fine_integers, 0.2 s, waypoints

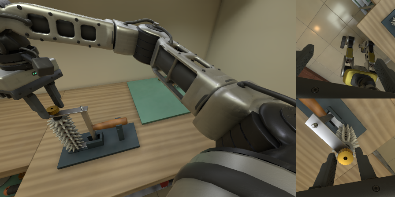R 453 -52 1059, 0 0 -100, -51 86 0, 35. L 365 233 1301, 0 0 -100, 0 -100 0, 110. Base. Head -46 37. Camera 101 -62 1271, 56 -57 -60, -72 -70 0
45261,-5165,105947,-8369,30268,0,3477,36544,23308,130060,31413,25,10,11000,0,0,0,-7978,6395

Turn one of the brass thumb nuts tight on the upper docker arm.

45219,-5130,105908,-8132,30327,9,3577,36532,23331,130062,31413,25,8,11000,-66,-4,3,-7973,6393
